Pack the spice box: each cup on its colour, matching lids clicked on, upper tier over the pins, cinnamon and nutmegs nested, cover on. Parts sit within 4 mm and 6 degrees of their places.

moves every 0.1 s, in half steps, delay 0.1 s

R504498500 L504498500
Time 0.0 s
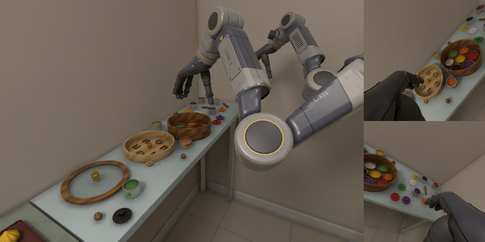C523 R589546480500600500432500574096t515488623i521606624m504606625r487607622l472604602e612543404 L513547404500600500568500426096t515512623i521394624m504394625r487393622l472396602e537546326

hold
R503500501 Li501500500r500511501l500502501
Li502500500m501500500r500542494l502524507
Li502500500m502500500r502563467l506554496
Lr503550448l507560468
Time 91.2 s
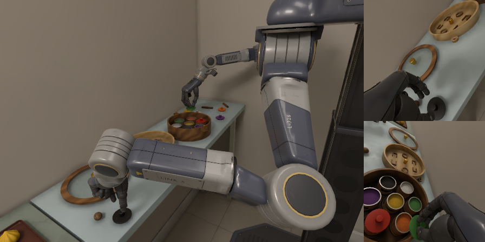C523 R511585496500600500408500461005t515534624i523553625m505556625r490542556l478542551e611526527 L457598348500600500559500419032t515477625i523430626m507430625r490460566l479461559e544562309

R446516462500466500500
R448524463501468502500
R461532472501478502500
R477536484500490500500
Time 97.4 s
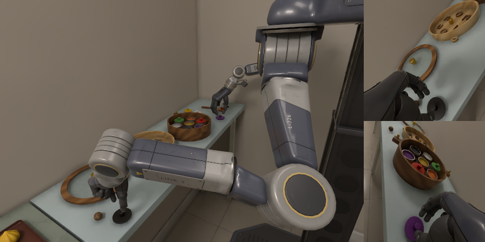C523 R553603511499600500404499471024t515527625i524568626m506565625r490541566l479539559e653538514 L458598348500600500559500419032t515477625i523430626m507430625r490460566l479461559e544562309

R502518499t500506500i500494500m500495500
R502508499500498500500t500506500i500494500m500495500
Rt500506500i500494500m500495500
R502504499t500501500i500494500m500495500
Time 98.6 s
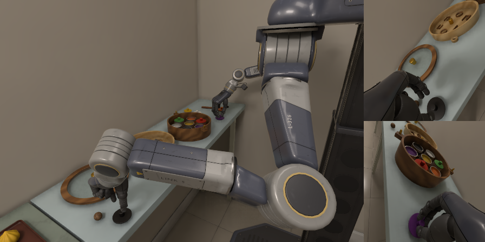C523 R553606511500600500405500470005t516536625i524558626m507556625r490540562l479540556e653540513 L458598348500600500559500419032t515477625i523430626m507430625r490460566l479461559e544562309

Rr500500497l500500498
R501494497
R499472494r500501497l500500498e500482507
R491448484e496470514
R476432463e484464523
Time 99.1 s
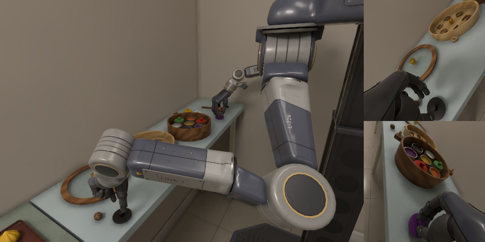C523 R553604510499600500405500470005t515536624i525557626m506555625r490541559l479540553e653538514 L457598348500600500559500419032t515477625i523430626m507430625r490460566l479461559e544562309

R462430443i497489495r500501498l500501499e467466531
R450440427e448472535
R445456418e430482534
R441470414r499501499e417494532
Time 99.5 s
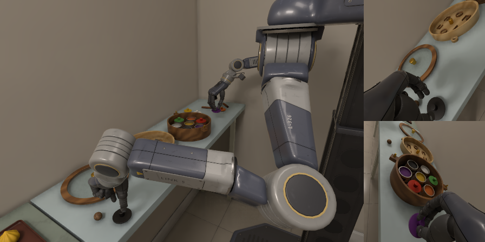C523 R545590500499600500405500470005t515536624i525557625m506555625r490542557l478541551e646531520 L458598348500600500559500419032t515477625i523430626m507430625r490460566l479461559e544562309

R440478412e407504527
R440486412e397512518
R441496414e394518509
R443514415e395526499
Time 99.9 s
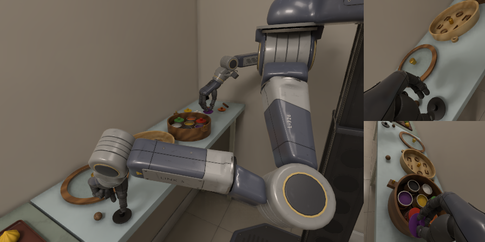C523 R531585481500600501405500470005t515537624i524557625m506555625r490543556l478541551e625531526 L457598348500600500559500419032t515477625i523430626m507430625r490460566l479461559e544562309

R450530427
R470540453498500501500
R488540479
R499524494
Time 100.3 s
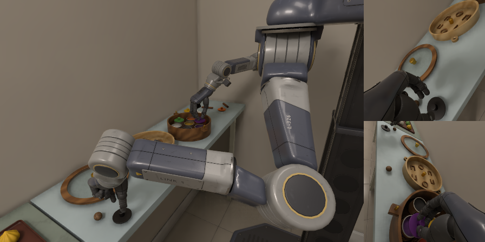C523 R521591466500600500405500470005t515537624i524557625m506555625r490543556l478541551e607538524 L457598348500600500559500419032t515477625i523430626m507430625r490460566l479461559e544562309

hold
hold
hold
hold
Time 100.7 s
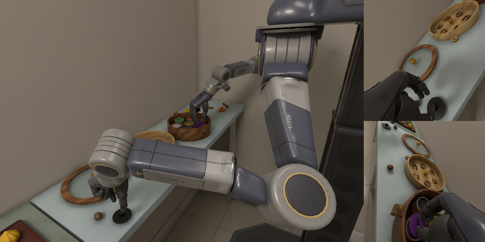C523 R520594465499600500405499470005t515537624i524557625m506555625r490543556l478541551e606540523 L458598348500600500559500419032t515477625i523430626m507430625r490460566l479461559e544562309

hold
hold
Rt503521492i497488495
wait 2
R504500502
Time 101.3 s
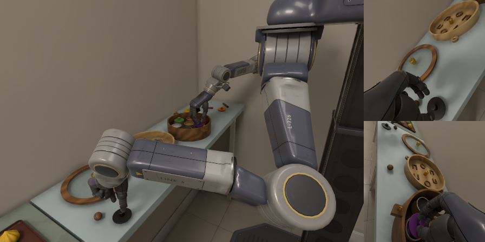C523 R520594465499600500405499470005t516536624i524557625m506555625r490543556l478541551e606540523 L457598348500600500559500419032t515477625i523430626m507430625r490460566l479461559e544562309

R505504504
R506508503501500502500
R505510501
R504510500
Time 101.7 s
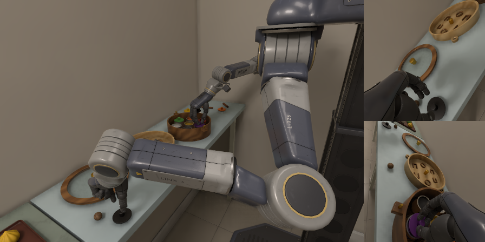C523 R521595466499600500405499470005t516536624i524557625m506555625r490543556l478541551e607541523 L457598348500600500559500419032t515477625i523430626m507430625r490460566l479461559e544562309

R503510501
R501510502
R503512501
R503518501
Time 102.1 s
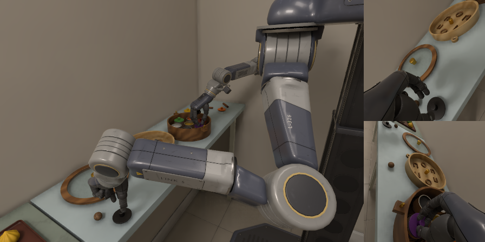C523 R521596465498600500405499470005t516536624i524557625m506555625r490543556l478541551e608542522 L458598348500600500559500419032t515477625i523430626m507430625r490460566l479461559e544562309

R503522501
R503526501t502522491i497489496
R503530501e500510496
R504534502e500510496
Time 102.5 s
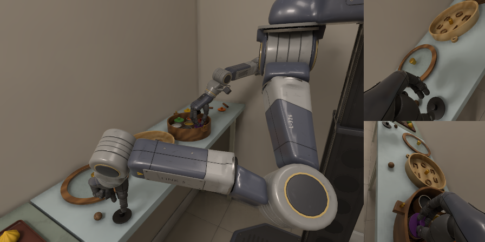C523 R521597465498600500405498470005t515536624i524557625m506555625r490543556l478541551e608542522 L458598348500600500559500419032t515477625i523430626m507430625r490460566l479461559e544562309

R501540502e501516495
R498502501500500500500
R501500502
R498502501
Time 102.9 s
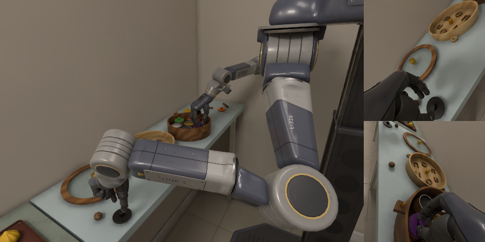C523 R521596465498600500405499469005t516537624i524558626m506555625r490543556l478541551e607541522 L458598348500600500559500419032t515477625i523430626m507430625r490460566l479461559e544562309

hold
hold
hold
R504500502502502499500t501516495i499492497m500493497
